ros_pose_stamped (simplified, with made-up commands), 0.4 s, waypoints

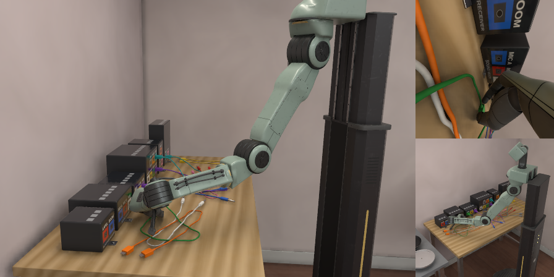R 610 -6 15, -44 -66 -61, 81 -58 4, 12, tips 18 35 149, 21 78 150, 8 53 89, -13 49 79. Base. Camera 646 1164 525, -18 -96 -20, -98 18 1
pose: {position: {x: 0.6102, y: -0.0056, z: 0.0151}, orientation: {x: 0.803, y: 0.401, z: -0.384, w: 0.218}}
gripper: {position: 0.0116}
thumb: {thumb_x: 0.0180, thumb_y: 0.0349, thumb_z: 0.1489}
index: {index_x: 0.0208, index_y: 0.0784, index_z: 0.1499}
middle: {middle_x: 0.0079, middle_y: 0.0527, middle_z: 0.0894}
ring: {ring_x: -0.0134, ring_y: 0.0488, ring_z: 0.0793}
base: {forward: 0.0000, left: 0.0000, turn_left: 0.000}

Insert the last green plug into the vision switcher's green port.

pose: {position: {x: 0.6104, y: -0.0058, z: 0.0144}, orientation: {x: 0.803, y: 0.401, z: -0.384, w: 0.219}}
gripper: {position: 0.0037}
thumb: {thumb_x: 0.0189, thumb_y: 0.0393, thumb_z: 0.1490}
index: {index_x: 0.0210, index_y: 0.0733, index_z: 0.1499}
middle: {middle_x: 0.0078, middle_y: 0.0527, middle_z: 0.0895}
ring: {ring_x: -0.0134, ring_y: 0.0487, ring_z: 0.0794}
base: {forward: 0.0000, left: 0.0000, turn_left: -0.001}
